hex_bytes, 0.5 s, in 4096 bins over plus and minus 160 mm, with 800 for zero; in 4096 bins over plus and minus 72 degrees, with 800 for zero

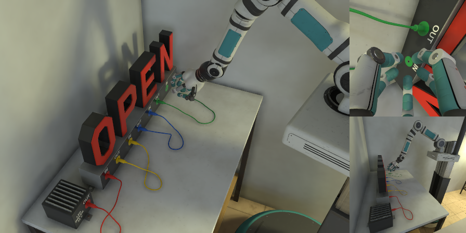R 17 1018 1223, -60 73 34, -30 -59 75, 34, tips 0 -25 146, 23 -7 146, 14 20 147, -14 20 146, -24 -8 146. Base. Camera 1117, 0 70 72, 100 0 0

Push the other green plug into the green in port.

64A90A8259A0665802E1D80085E7D67758327BF7A877B7C285578E7C18898327B9800800800
